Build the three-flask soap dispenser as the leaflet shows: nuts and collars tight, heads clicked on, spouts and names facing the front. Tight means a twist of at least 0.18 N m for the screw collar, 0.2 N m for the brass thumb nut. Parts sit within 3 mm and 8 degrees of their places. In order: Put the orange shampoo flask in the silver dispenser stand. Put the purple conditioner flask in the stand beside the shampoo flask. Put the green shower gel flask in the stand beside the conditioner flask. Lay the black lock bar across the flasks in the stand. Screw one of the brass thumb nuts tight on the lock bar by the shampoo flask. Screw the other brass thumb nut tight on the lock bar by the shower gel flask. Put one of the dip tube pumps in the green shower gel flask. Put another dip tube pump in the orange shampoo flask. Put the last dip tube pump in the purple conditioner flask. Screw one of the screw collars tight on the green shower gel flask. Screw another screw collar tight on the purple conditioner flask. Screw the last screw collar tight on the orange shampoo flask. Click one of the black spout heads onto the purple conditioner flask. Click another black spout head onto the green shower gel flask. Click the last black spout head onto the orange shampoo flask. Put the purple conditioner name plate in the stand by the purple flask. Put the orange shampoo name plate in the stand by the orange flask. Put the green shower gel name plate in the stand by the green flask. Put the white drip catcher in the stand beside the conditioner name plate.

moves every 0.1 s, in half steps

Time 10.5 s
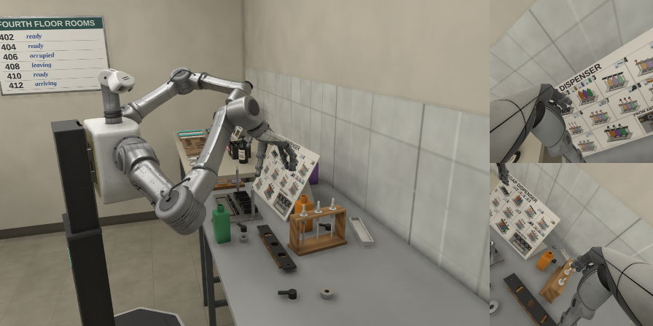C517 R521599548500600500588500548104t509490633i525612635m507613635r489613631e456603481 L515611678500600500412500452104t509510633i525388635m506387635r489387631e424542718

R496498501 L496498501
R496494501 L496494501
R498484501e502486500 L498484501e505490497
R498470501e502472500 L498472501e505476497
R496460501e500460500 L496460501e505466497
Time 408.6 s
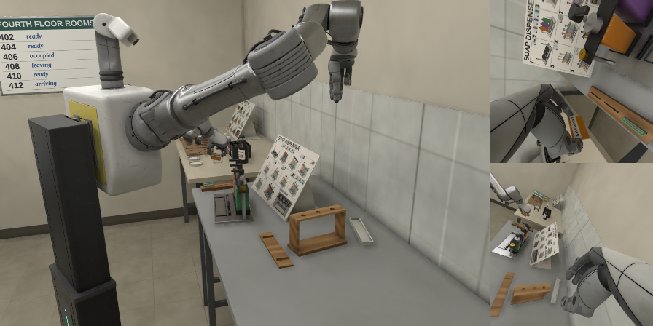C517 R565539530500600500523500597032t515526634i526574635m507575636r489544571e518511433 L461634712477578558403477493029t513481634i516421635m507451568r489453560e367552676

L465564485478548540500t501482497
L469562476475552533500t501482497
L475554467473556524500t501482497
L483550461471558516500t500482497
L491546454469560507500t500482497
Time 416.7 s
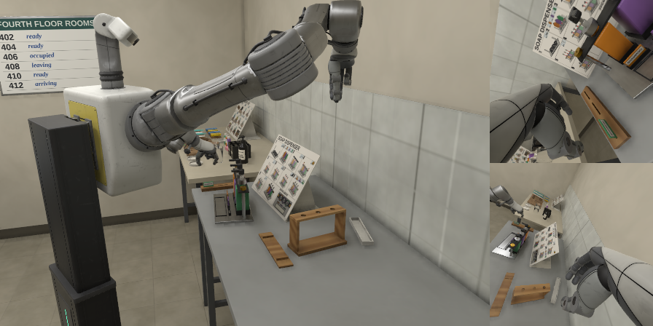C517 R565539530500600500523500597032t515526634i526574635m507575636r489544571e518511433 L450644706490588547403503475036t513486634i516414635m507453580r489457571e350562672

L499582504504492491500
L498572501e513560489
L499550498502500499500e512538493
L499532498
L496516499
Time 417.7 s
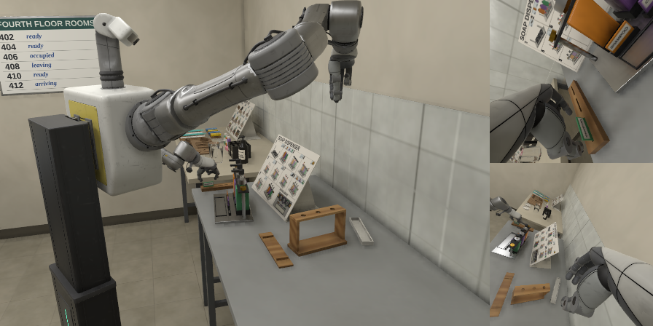C517 R566539530500600500523500597032t515526634i526574635m507575636r489544571e518511433 L451663706491587548404506472036t513486634i516414635m507453580r489457571e352579669

L498530500
L499522498
L498514500
L498506500
hold
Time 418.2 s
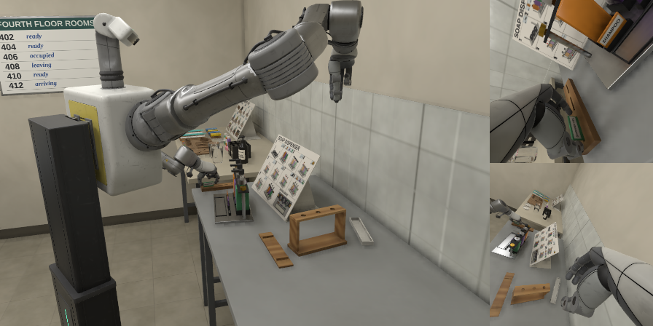C517 R565539530500600500523500597032t515526634i526574635m507575636r489544571e518511433 L451667706491587548404506472036t513486634i516414635m507453580r489457571e353583668

hold
Li500502500
Lt500497500i500505500
hold
Li500505500
Lt500497500i500505500
Li500505500
Li501503500
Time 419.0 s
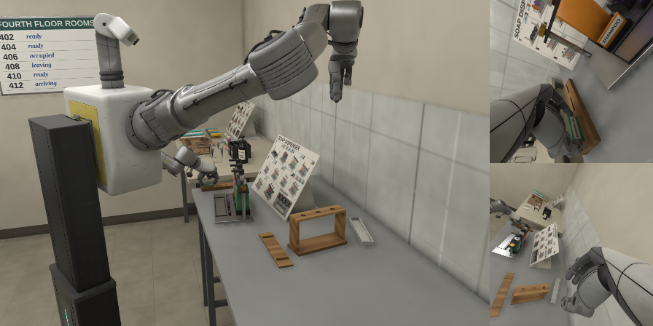C517 R565539530500600500523500597032t515526634i526574635m507575636r489544571e518511433 L451667706491587548404506472031t513483634i516420636m507453580r489457571e353583668

Lt500491499i501509498m500500497r500500498
Lt501484498i502515497r500500497
Lt501483497i502516496m500500496r500500497
Lt501481497i501517497m500500497r500500497
Lt501481497m500500497r500500497
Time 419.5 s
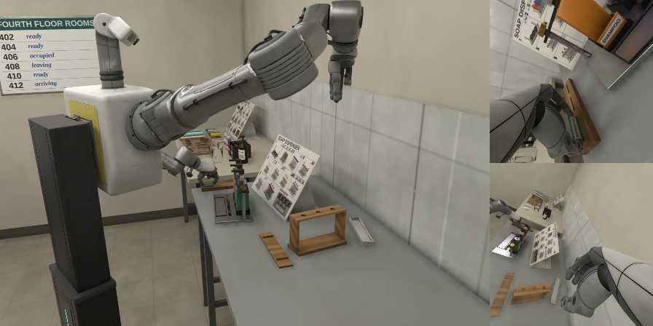C517 R565539530500600500523500597032t515526634i526574635m507575636r489544571e518511433 L451667706491587548404506472029t513482634i516421635m507453575r490457567e353583668

Lt501482497m500500497r500500497
Lt501482497i502518496m500500497r500500497
Lt501482497m500500497r500499497
L499496498t501482497m500500497r500499497
L499476498t501482497m500500497r500499497
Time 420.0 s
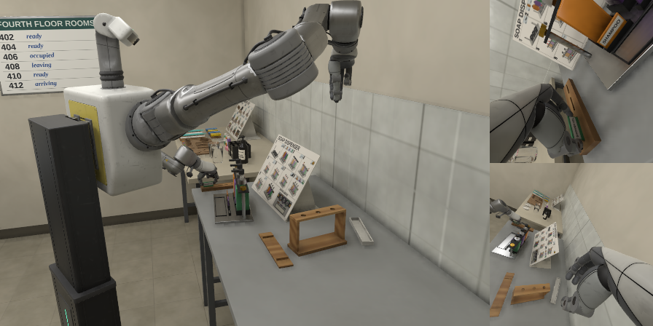C517 R565539530500600500523500597032t515526634i526574635m507575636r489544571e518511433 L451667706491587548404506472029t513482634i515421635m507453571r489456563e353583668

L498452500t501482497m500500497
L498428501t501482497m500499498r500499498e496448516
L498414500t501482497r499498499e494434517
L498396500t501482497i503517496m500499499
L498384500t501482497
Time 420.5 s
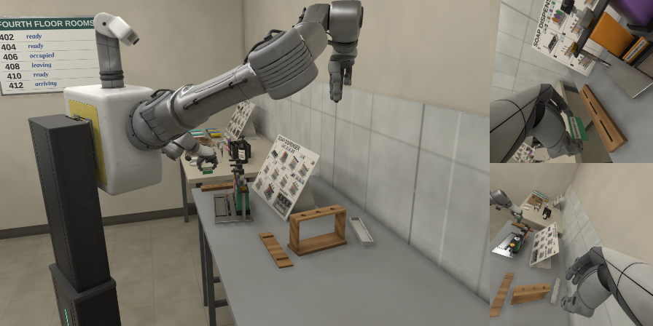C517 R565539530500600500523500597032t515526634i526574635m507575636r489544571e518511433 L451645706492587548404506472029t513482634i516422635m507452568r489454560e350569671

L499378498500500502500t501482497
L500390490497506505500t501482497
L505444470493526519500t501482497
L512506450490544531500t501482497
Re503500505 L518544436490556533500t501482497e547476512
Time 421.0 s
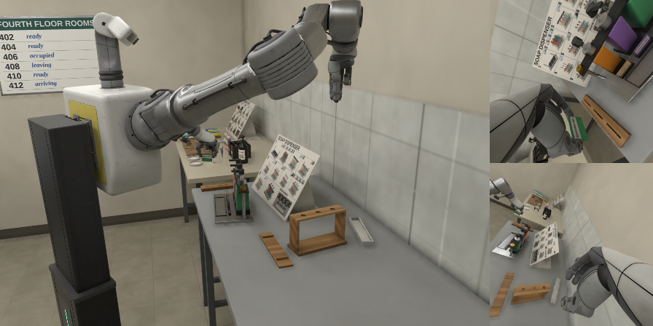C517 R565539530500600500523500597032t515526634i526574635m507575636r489544571e518511433 L453631699489588547401490495029t513482634i517422635m507451568r489453560e350552673

L520556429489560528500t501482497e552484513
L519556424488562522500t501482497e551488511
L520552420485562517500t501482497
L523546415485564511500t501481497
L524542411486564505500t501482497
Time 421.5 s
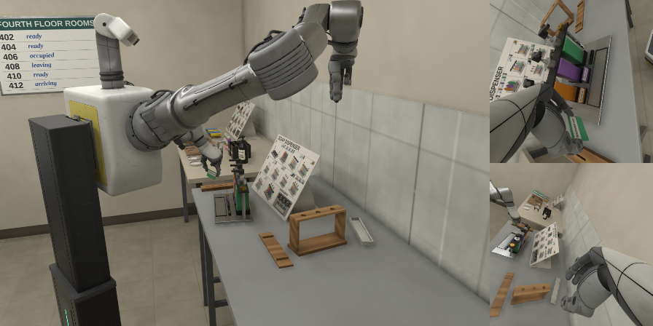C517 R565539530500600500523500597032t515526634i526574635m507575636r489544571e518511433 L459646678500591541418477552029t513482634i517422635m507451568r489453560e363549676

L527536406486564497500t501482497
L530530404485564492500t501481497
L527522408485560486500t501481497
L526514412485554484500t501481497
L526510410487552478500t501481497e544518498
